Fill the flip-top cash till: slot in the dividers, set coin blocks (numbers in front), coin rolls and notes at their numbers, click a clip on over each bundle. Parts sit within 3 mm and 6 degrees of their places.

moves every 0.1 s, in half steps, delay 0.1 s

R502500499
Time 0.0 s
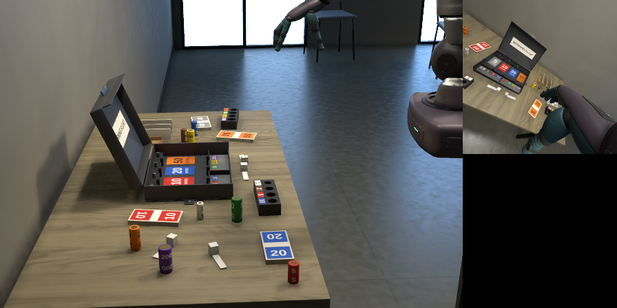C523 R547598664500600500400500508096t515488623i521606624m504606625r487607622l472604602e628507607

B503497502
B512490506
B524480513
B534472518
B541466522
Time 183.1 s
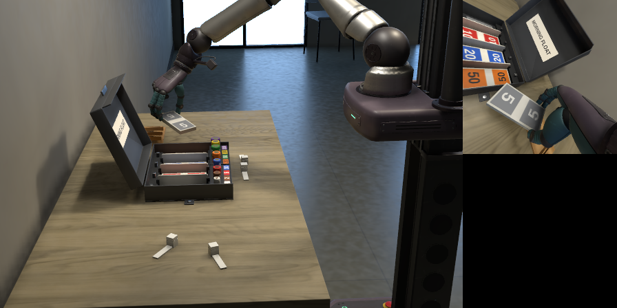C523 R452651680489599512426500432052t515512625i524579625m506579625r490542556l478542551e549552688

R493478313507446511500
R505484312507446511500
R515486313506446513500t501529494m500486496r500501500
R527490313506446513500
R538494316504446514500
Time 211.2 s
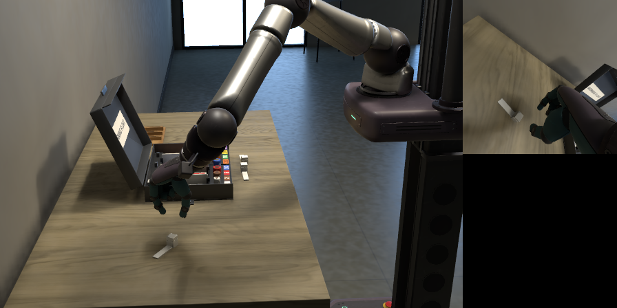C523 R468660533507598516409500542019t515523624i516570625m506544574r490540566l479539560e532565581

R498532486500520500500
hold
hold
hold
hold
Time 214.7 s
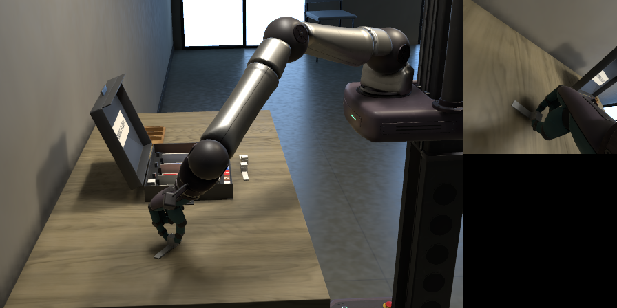C523 R468671531509599515414500550005t515532624i516560625m507544563r490541557l478541551e532576577

R500440514500490500500
R499416540500468500500
R499412571500444500500e504362584
R499430603500420502500
R499454625500402502500
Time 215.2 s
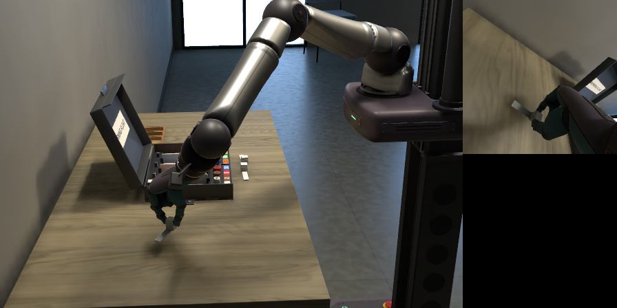C523 R468661536506599516407500538005t515532624i516560625m507545563r490542556l478542551e531562584

R499478637500392500500
R497490641500390498500
R498496631500400498500
R496498613500414498500
R492500600498424498500
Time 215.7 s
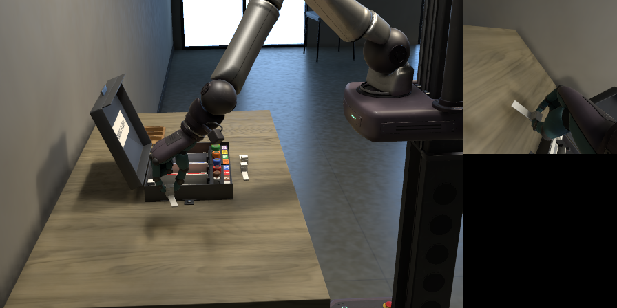C523 R465655562494598516405499469005t515532624i516560625m507545563r490542556l478542551e533539611

R484498587498434500500e506484550
R482498581498442500500e513486504
R479496571498448502500e509492491
R484498570498450500500e498500502
R487502576500450496500e490508517
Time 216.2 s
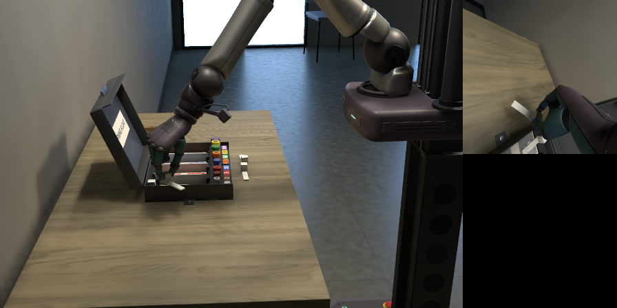C523 R461654578486598511429498430005t515532624i516560625m507545563r490542556l478542551e535535621

R478500585500442498500
R461500610500424500500
R452506633500410500500
R453518639500410498500
R464530617500424498500
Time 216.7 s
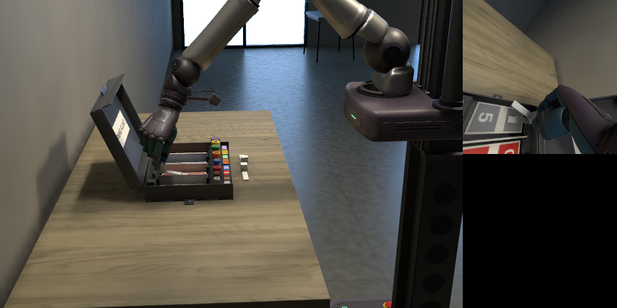C523 R454655596483598505467499406005t515532624i516560625m507545563r490542556l478542551e530541629

R478538579500448498500
R491536543500470498500e470558518
Re482534504
R501510506
hold
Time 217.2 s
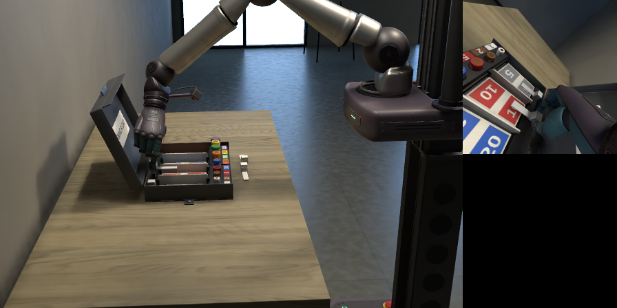C523 R449662612484599498503499400005t515532624i516560625m507545563r490542556l478542551e522555637

hold
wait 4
Rt503517494r500501500
hold
hold
hold
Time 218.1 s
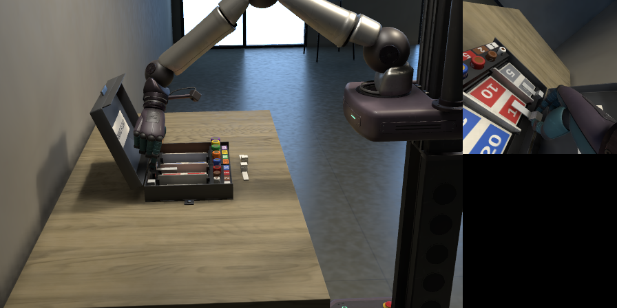C523 R449662612484599498503499400005t516533624i516560625m507545563r490543556l478542551e521555637

hold
R502500500
hold
hold
R502498500
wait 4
R504500501497498506500
R506502499495496511500
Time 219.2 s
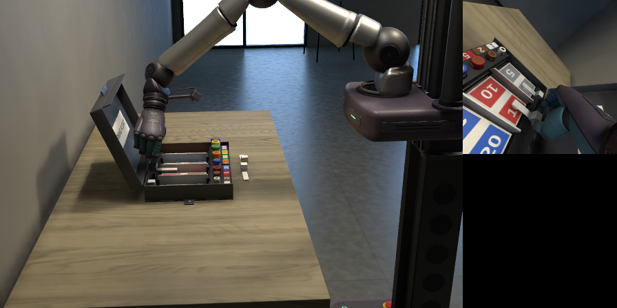C523 R449662612484599498503499400005t516533624i516560625m507545563r490543556l478542551e521555637

R506508501495496511500
R504510500
R502512502
R502512500t501516495
hold
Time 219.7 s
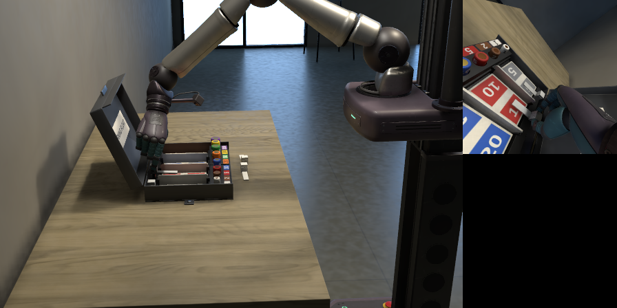C523 R450664612479598496505497400005t516533624i516560625m507545563r490543556l478542551e522555639

R502504500
hold
hold
hold
R502508504494496501500t503527489i505474488m500500501l501499501
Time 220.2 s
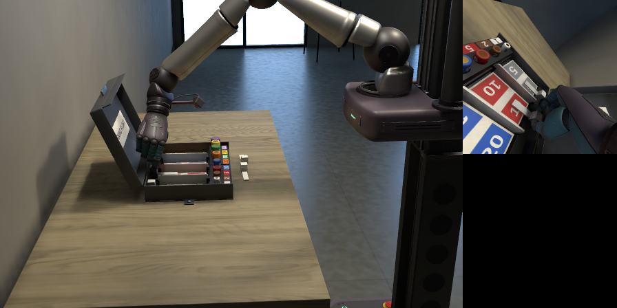C523 R449665612479598496505497400005t516532624i516560625m507545563r490543556l478542551e521556640

R501516506490494501500t505540479i508462477
R499524504t506542477i509461475l500500501
R496528502494498501500i509460475m500500499
R496526500l500501500
R496532499t505540478
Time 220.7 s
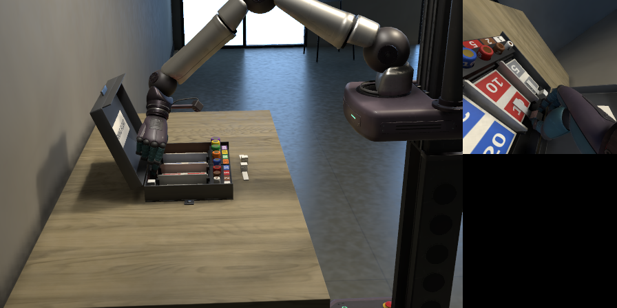C523 R449667612479597491508492401003t516534623i516560625m507545564r490543556l478542551e520560642

hold
R498526496
R500516498
R502504498500500498500
R502498500
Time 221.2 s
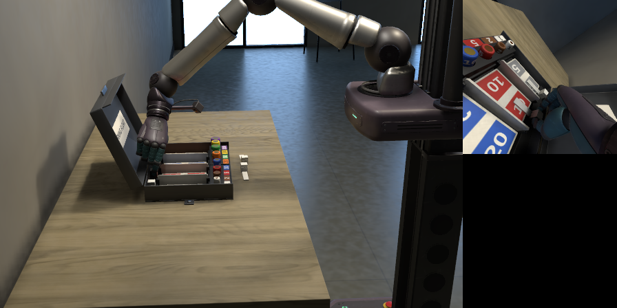C523 R449668612478597490508492401003t516535623i516561625m507545563r490543556l478542551e520561643

R502494500
hold
hold
hold
Rt503531485i506467483
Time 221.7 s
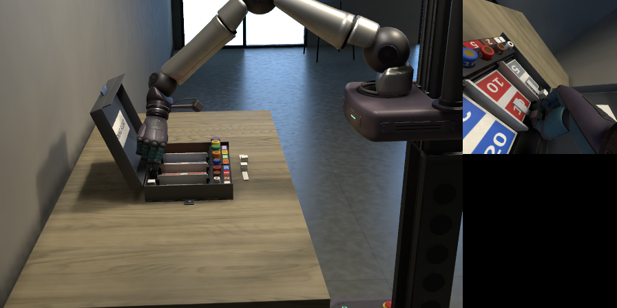C523 R449667612479597490508492401003t516535623i516561625m507545563r490543556l478542551e520560643

R502498500t501511496i502488496
Rt500499500i500501500
Rt500497500i499503500
R502500500t500496500i499505500
Rt499492501i499507500m500499505r500498503l500498503
Ri500505500m500499504r500499503l500499503
Rt499496501i500502500m500500506r500498506l500499504
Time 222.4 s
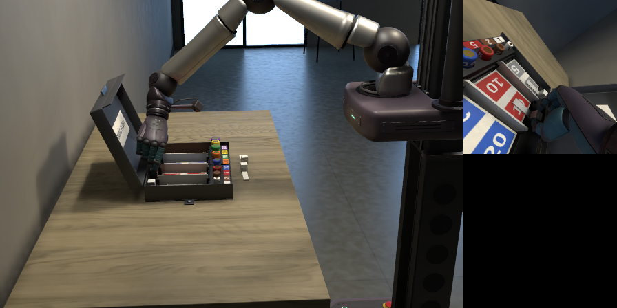C523 R449667612479597490508491401011t516529624i515567625m507545564r490543557l478542552e520560643

R504482501t500497500i500501500m499500506r500500504
R508452501500502500500t500498500i500501500m499500506r500500504l501498504e515464490
R527428507502518500500m500500502r500500502e537424493
R560424517502546500500m500500502r500500502l501499503e566384500
R594434527504572498500m500500502r500500502
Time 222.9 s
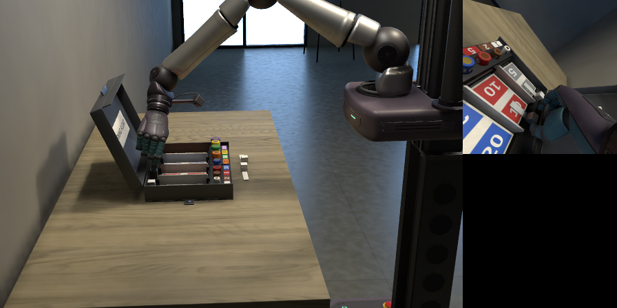C523 R450662612479597491506492401019t515524624i515570625m506544572r490541564l478539558e522555642

R623454535504594498500
R636476538503602496500r500499501
R625494537503590494500
R607502531503570492500
R586504524503556492500
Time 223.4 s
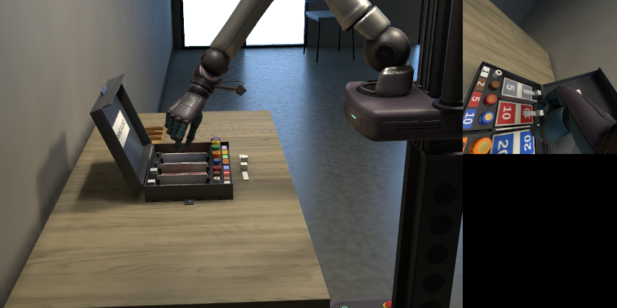C523 R471653618478597505449493414019t515523624i515570625m506544574r490541566l479539559e542531648

R575504519503550492500e533464456
R570504516503548494500e525462406
R573502519501554496500e522464368
R575500523502560498500e527470356
R578498527502564498500e531478357
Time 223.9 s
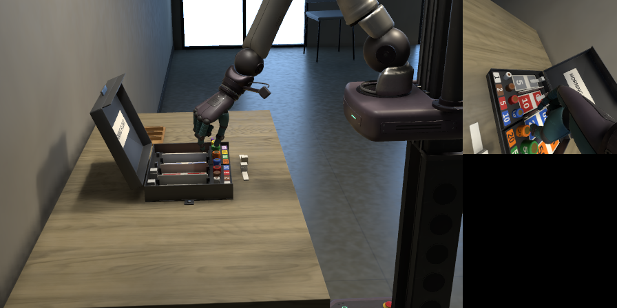C523 R487654623487598513421497438019t515523624i515570625m506544574r490540566l479539559e550523639

R578504529502564498500e526490368
R574518527500560498500e511510374
R570534526500558498500e494534356
R559544523500548498500e484560341
R540546517502534500500e476572356
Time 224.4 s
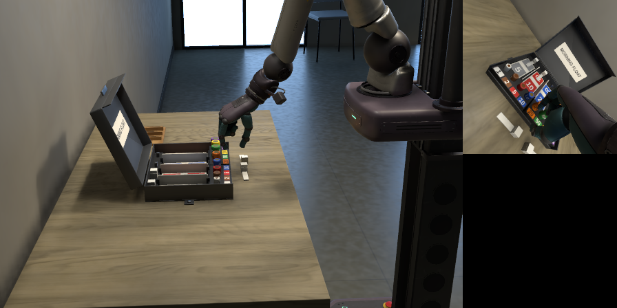C523 R503657628495599516403499476019t515523624i515570625m506544574r490540566l479539559e553522613

R523542509e474568390
Re482546436
R504514503
R502504504500502500500
hold
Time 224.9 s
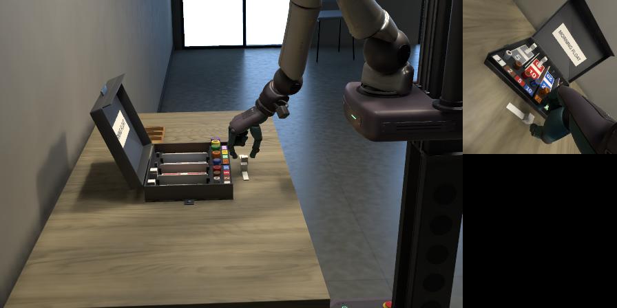C523 R508664630498598517400500491019t515523624i515570625m506544574r490540566l479539559e549533593

hold
hold
hold
R502516502e489526477
R502530502500502500500e480550456
R502538502e475562445
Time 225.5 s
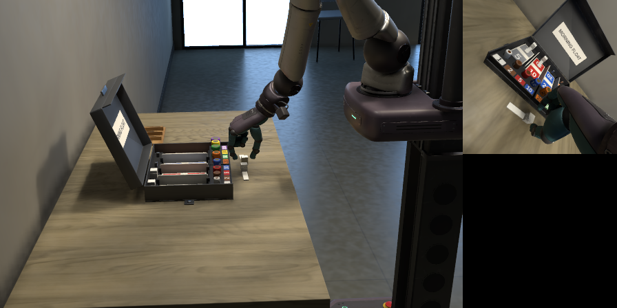C523 R508665630499598517400500492019t515523624i515570625m506544574r490540566l479539559e548534592

R502534502t500505500i500495500e480560450
R502526502e487548459
R502516502t500505500i500495500e494534468
R502508502t500504500i500495500e498520480
Rt500504500i500495500e499510490
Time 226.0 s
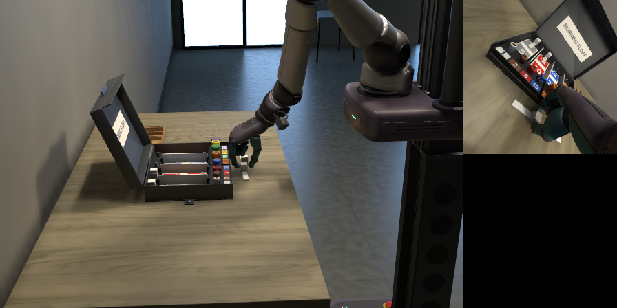C523 R508671630499598518400500493011t515528624i515565626m506544574r490540566l479539559e545544582

Rt499504500i500494500
Rt500504500i501494500
Rt500502499i500496499
Rt501509497i501491496m500500498r500500498l500500499
Rt502516495i503485494m500500497r500500497l501500497
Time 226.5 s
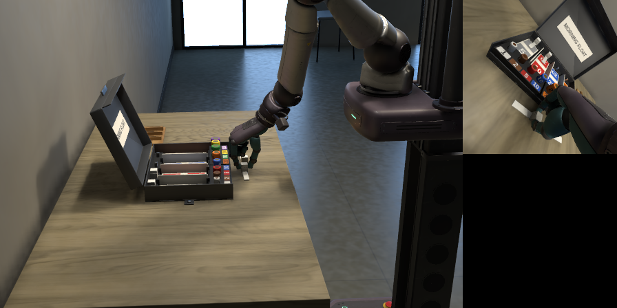C523 R508671630499598518400500492007t515531625i515560626m506544574r490540566l479539559e545545581

Rt502518494i503485494
Rm500500497r500500497l501501497
Ri502484494m500500497r500500497
R500484502m500500497l500500498e514490496
R500460502t502516495m500500497r500500497l500500498e535472492
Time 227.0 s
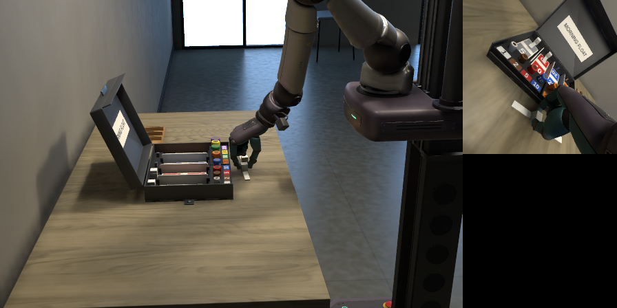C523 R508671630499598518400500492005t515533624i516560625m506544569r490540561l479540555e545546581

R488426501498490500500e555442505
R466396500498474500500m500500497r500501497l500501498
R434394502498450500500
R400416504500426502500m500500497r500501498l500501498
R376448509500408502500
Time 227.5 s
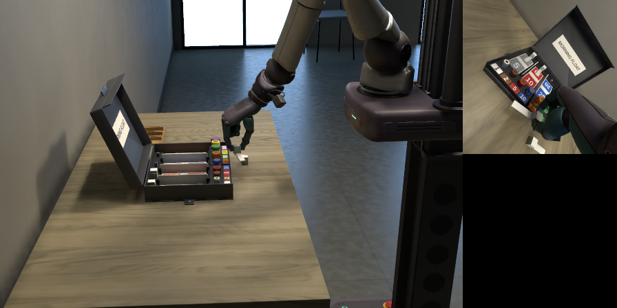C523 R501656629496599516403500476005t515532624i516560625m506544565r490541558l478541552e553533587

R364474509500398502500e419518595
R362488507500394500500m500501499r499501499l500501499e401550581
R362496507500392500500e394574572
R364502507498392498500e391596566
R366508506498394498500e393612568
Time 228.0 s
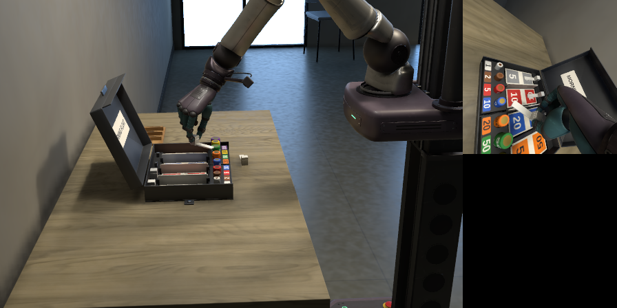C523 R472651629485598510442499418005t515532624i516560625m506545563r490542556l478542551e539536604

R378520507498402498500e400624569
R396540505498418500500e412630567
R422554504498438500500
R452556502498462502500
R478542501
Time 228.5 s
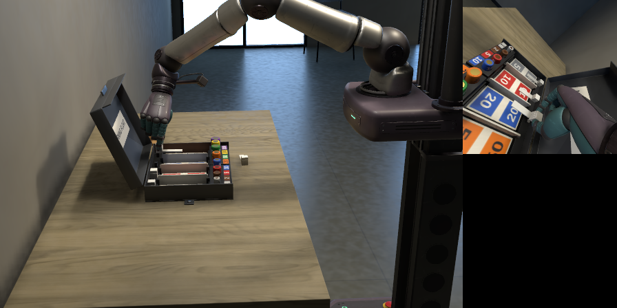C523 R450658630484599499498499400005t515532624i516560625m506545563r490542556l478542551e520559617

R492524501500492502500
hold
Rt503516495i502485495r500501500
hold
hold
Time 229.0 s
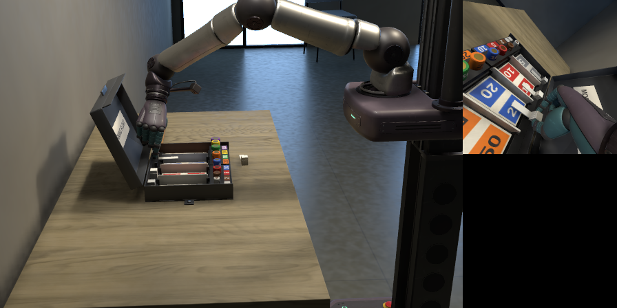C523 R448662630484599498504499400005t516532624i516560625m506545563r490542556l478542551e517566620

hold
hold
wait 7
R504502500500498504500
R506506499501496506500
R506510499
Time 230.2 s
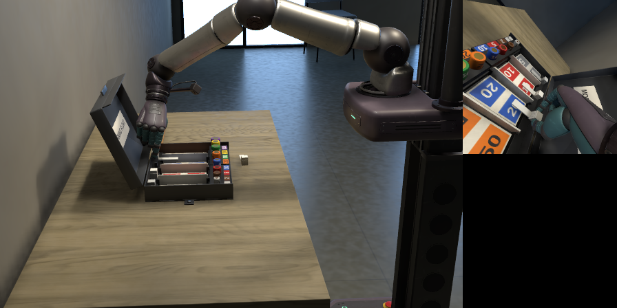C523 R448662630483598498504499400005t516533624i516560625m506545563r490543556l478542551e517566620

R504512501
R504514501
R502514502
hold
hold
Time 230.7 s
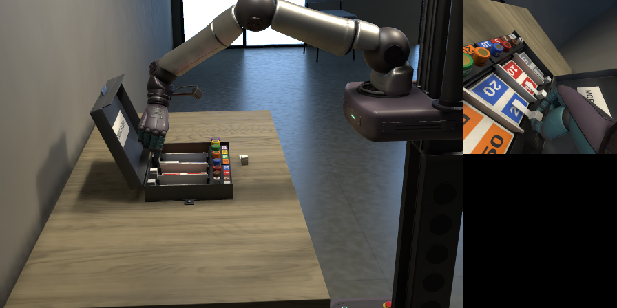C523 R449665630481598498505499400005t516533624i516560625m506545563r490543556l478542551e517567620

hold
hold
R502508504494494501500t503527489i505473488l501499501
R501516506490490499500t505539479i508461477m500500501
R501524506490492499500t506541477i509460475
R498528502t505542477i509460475m500500499
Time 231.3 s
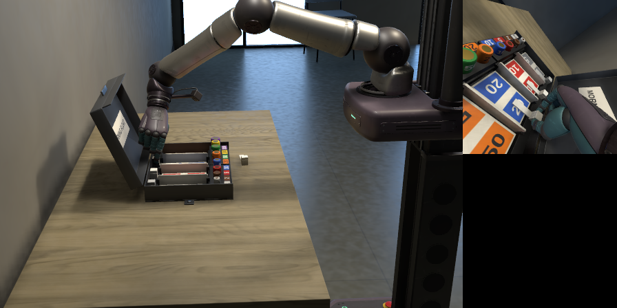C523 R448667630481598495508496400004t516534624i516560625m506545563r490543556l478541551e516569622

R498528500m500500499l500501500
R498532498t505539478i510458474
R498534498
R498530498
R500516498e497512494
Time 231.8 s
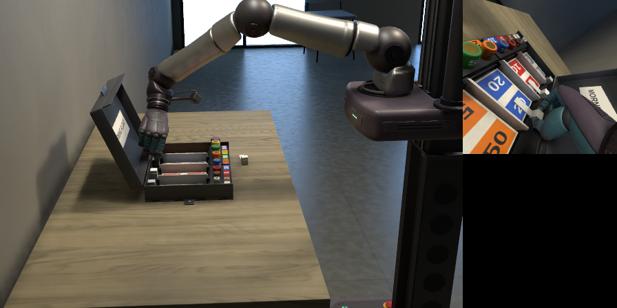C523 R448668631481598492510494401002t517536623i515562625m507545563r490543556l478542551e515572625

R502506498e499504492
R504500498
R504496498500500500500
R504496498
hold
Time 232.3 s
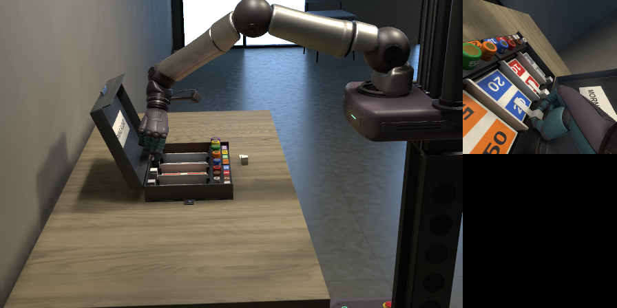C523 R448668631481598492510494401003t517536623i515562625m507545563r490543556l478542551e515571624

hold
R502496498
R502494498
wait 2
R502496498t502521492i505476491
R502498498t500501500i500499500
R506500499t499498500i497502500
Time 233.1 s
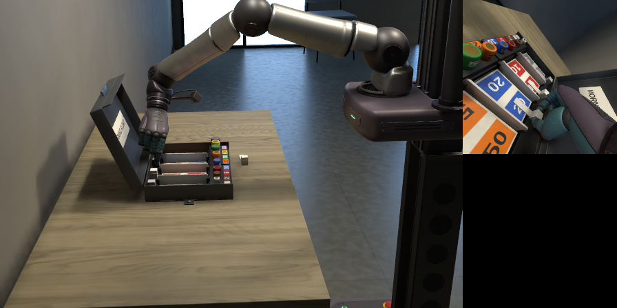C523 R448667630481598492510494401003t518535623i520561626m507545563r490543556l478542551e515570624

Rt497498499i490505499
Rt499493499i496507499m500499503r500499502l500499501
Rt499492500i497507499m500499507r500498504l501498505
Rt499494501i499503500m500498507r500499503l500499503
Rt499498501m500499507r500499506l501498505
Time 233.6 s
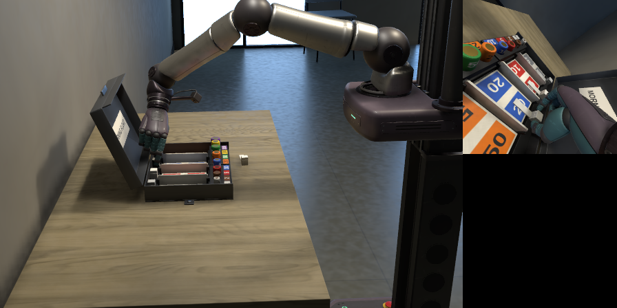C523 R449667630481598492510494401014t516527623i516568625m507544566r490542558l478541553e515570624

R502486502t499498501i500501501m500500502l501499504
R504460501i500501500m500500502r500499505l501499504
R521434505501514496500m500500502r500500502
R554418512503538488500r500500502l500500501e538408465
R589428519501564478500m500501502e553392455
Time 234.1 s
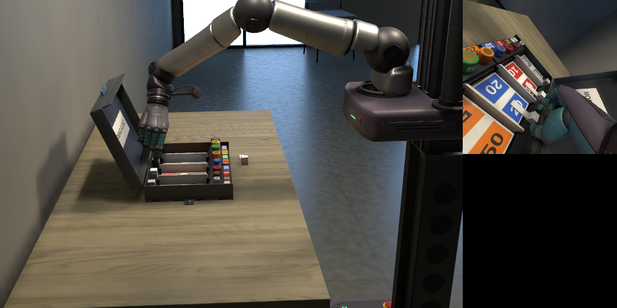C523 R449663630481598493508494401019t515523624i515570625m507543572r490540565l479539559e517567623

R616450524499584472500e559394454
R628474529494594468500e560404462
R635490532490598469500e557418473
R639496533486600469500e553428485
R641500535482602472500e550436494
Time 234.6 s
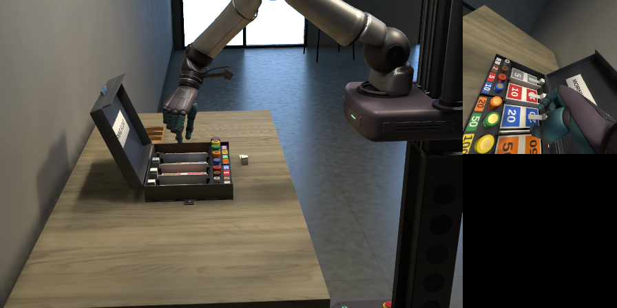C523 R471653635497600497455496411019t515523625i515570625m507544574r490540566l478539559e528546615

R641502535479600474500e545444505
R641508535475600477500e536454516
R631524532475592481500e517476524
R612544528478576485500e490504531
R581556520483556490500e469530530
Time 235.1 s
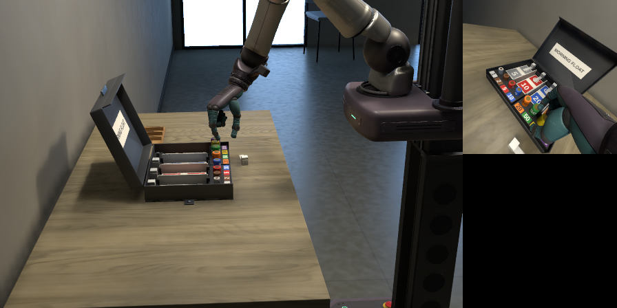C523 R498654642506598480408498462019t515523625i515570625m507544574r490540566l478539559e536535616

R550556512489532495500
R525542505
R510526503
R504510501500502500500
hold
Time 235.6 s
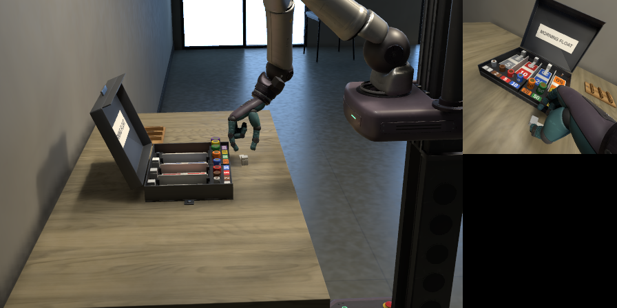C523 R509664644504596471401500486019t515523625i515570625m507544574r490540566l478539559e530541621

hold
hold
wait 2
R500516500
R500530500
R500540500
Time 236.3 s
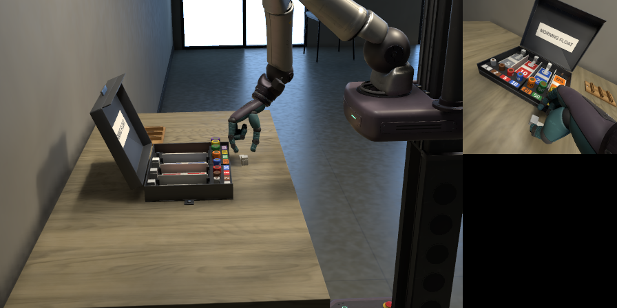C523 R509665644504596471401500486019t515523625i515570625m507544574r490540566l478539559e530542621

R500536500t500506500i500496500
R502526502
R502516502i500496500
Rt500505500i500496500
Rt500504500i500496500
